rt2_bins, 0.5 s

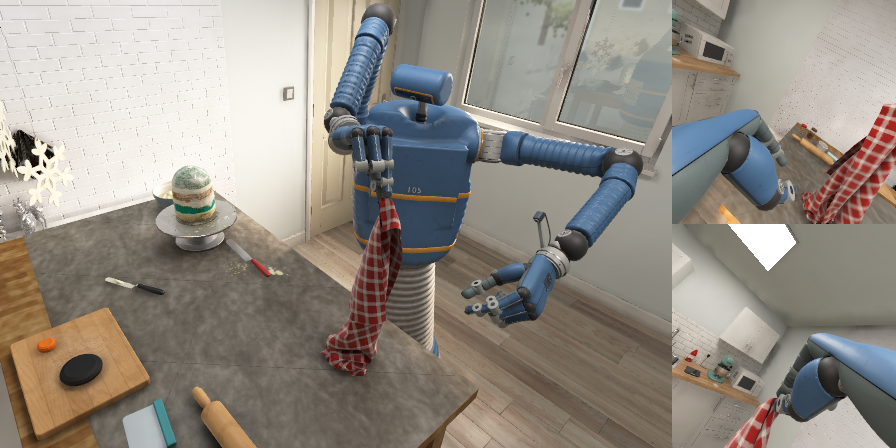R 755 -170 538, 72 25 -64, 61 21 77, 0, tips 26 59 199, 31 82 200, 11 72 101, -18 69 90. L 778 92 251, -6 -86 -50, -100 7 0, 19, tips 26 -43 198, 28 -106 200, 11 -70 120, -18 -65 106. Camera 1649 -243 960, -86 -3 -50, -6 100 5

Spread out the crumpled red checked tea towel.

0 133 186 107 128 128 128 255 128 128 128 128 128 128 128 128 128 128 128 128 130 133 93 128 128 127 223 128 128 128 128 128 128 128 128 128 128 128 128
